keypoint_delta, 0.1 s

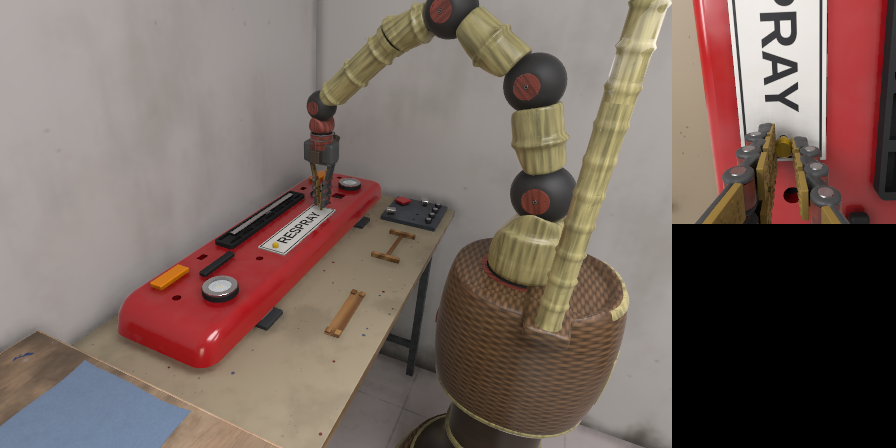R -26 538 1207, 1 100 1, -90 1 43, 13. Base. Camera 1471, 2 46 89, 100 -3 0

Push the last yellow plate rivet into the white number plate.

R501507499488499506511499495 B500500500
